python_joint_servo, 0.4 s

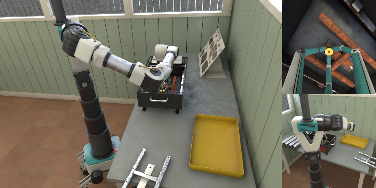R joints 59 33 -74 92 -116 89 165, 487 -74 86, 0 0 -100, 33 94 0, 21, tips 0 -16 199, 14 9 199, -16 8 199. Torso joints 456. Base. Camera 73 -1204 908, 19 80 -57, 95 -28 -9
arm.servo_j([1.030, 0.578, -1.285, 1.614, -2.020, 1.559, 2.883])
arm.gripper.move(0.021)
arm.move_thumb(0.000, -0.016, 0.199)
arm.move_index(0.014, 0.009, 0.199)
arm.move_middle(-0.016, 0.008, 0.199)
torso.move(0.456)
base.move(0.000, 0.000, 0.000)

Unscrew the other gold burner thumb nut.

arm.servo_j([1.127, 0.585, -1.421, 1.604, -1.945, 1.487, 1.848])
arm.gripper.move(0.006)
arm.move_thumb(0.000, 0.002, 0.192)
arm.move_index(-0.008, -0.006, 0.189)
arm.move_middle(0.009, -0.003, 0.189)
